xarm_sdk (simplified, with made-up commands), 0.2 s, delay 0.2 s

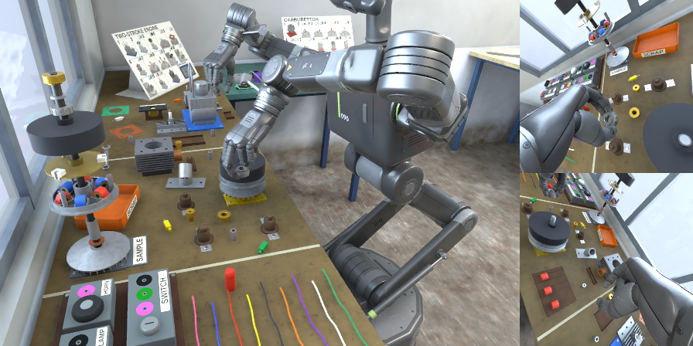R 391 -282 207, 0 0 -100, 91 42 0, 11, tips 15 28 124, 15 65 125, 6 43 74, -10 40 66, -21 39 59. L 486 80 142, 0 0 -100, -96 -28 0, 25, tips 16 -27 124, 24 -67 125, 6 -67 125, -10 -42 57, -22 -41 51. Base. Camera 779 758 555, -39 -78 -50, -90 44 1
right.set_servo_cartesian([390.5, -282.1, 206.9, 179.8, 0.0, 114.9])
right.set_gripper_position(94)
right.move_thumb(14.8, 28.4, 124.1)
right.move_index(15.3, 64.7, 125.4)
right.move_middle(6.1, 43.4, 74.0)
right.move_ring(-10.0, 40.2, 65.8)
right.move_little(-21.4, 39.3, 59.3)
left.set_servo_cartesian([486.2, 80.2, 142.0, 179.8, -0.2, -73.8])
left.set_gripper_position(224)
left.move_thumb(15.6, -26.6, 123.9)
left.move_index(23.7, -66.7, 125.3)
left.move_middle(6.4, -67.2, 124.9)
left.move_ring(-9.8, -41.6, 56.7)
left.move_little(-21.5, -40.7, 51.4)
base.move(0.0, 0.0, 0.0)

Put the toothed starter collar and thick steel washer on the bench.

right.set_servo_cartesian([390.5, -282.8, 206.9, 179.8, 0.0, 114.9])
right.set_gripper_position(95)
right.move_thumb(14.7, 27.9, 124.4)
right.move_index(14.8, 65.4, 125.4)
right.move_middle(6.0, 43.3, 74.0)
right.move_little(-20.9, 39.4, 58.5)
left.set_servo_cartesian([493.4, 98.8, 52.7, 179.8, 0.0, -70.3])
left.set_gripper_position(94)
left.move_thumb(16.5, -39.3, 120.6)
left.move_index(22.8, -60.4, 123.8)
left.move_middle(6.2, -60.8, 122.9)
left.move_ring(-9.8, -43.7, 55.5)
left.move_little(-21.6, -41.8, 51.3)
